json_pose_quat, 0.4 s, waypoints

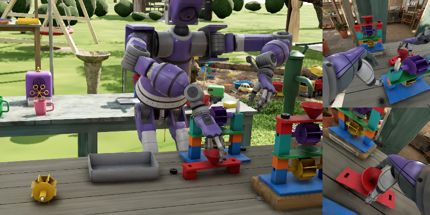R 688 -83 95, -2 13 -99, 100 7 -1, 96, tips 15 -12 123, 23 101 126, 7 107 125, -10 40 65. L 513 169 212, 3 -50 -87, -100 -5 0, 43, tips 15 -18 124, 24 -76 125, 6 -76 125, -10 -40 66. Base. Camera 2098 -792 665, -91 32 -25, 32 95 4
{"right": {"position": [0.688, -0.083, 0.095], "rotation": [0.051, -0.682, -0.728, -0.042], "gripper": 0.096, "thumb": [0.015, -0.012, 0.123], "index": [0.023, 0.101, 0.126], "middle": [0.007, 0.107, 0.125], "ring": [-0.010, 0.040, 0.065]}, "left": {"position": [0.513, 0.169, 0.212], "rotation": [0.177, 0.700, -0.665, 0.188], "gripper": 0.043, "thumb": [0.015, -0.018, 0.124], "index": [0.024, -0.076, 0.125], "middle": [0.006, -0.076, 0.125], "ring": [-0.010, -0.040, 0.066]}, "base": [0.000, 0.000, 0.000]}

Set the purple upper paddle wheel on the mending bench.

{"right": {"position": [0.687, -0.087, 0.115], "gripper": 0.093, "thumb": [0.015, -0.006, 0.124], "index": [0.023, 0.098, 0.125], "middle": [0.007, 0.100, 0.125], "ring": [-0.009, 0.040, 0.065]}, "left": {"position": [0.514, 0.158, 0.237], "rotation": [0.176, 0.701, -0.666, 0.186], "gripper": 0.076, "thumb": [0.015, 0.001, 0.124], "index": [0.024, -0.094, 0.125], "middle": [0.006, -0.094, 0.125], "ring": [-0.010, -0.041, 0.065]}}
